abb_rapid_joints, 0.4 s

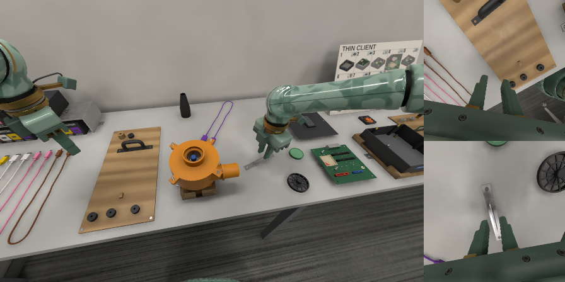R joints 114 33 -122 98 120 -76 143, 518 -182 854, 0 -1 -100, -88 -47 1, 20. L joints 101 73 -80 115 138 -124 47, 437 358 983, -1 -1 -100, -62 -78 1, 25. Torso joints 258. Base. Head 0 48. Camera 179 0 1291, 67 0 -74, 0 -100 0
T_ROB_R: MoveAbsJ [114.5,32.8,-122.4,97.5,120.0,-76.3,143.1], vmax, fine, tool0;
T_ROB_R: g_MoveTo 19.5;
T_ROB_L: MoveAbsJ [101.3,72.5,-79.5,114.8,138.2,-123.7,47.2], vmax, fine, tool0;
T_ROB_L: g_MoveTo 24.8;
Set_torso [258.0];
Set_base [0.0,0.0,0.0];
Set_head [0.0,47.9];

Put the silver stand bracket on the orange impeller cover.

T_ROB_R: MoveAbsJ [112.2,31.2,-122.6,95.7,118.7,-75.3,142.6], vmax, fine, tool0;
T_ROB_L: MoveAbsJ [101.2,72.5,-79.5,114.7,138.2,-123.7,47.2], vmax, fine, tool0;
Set_base [0.1,0.0,0.0];
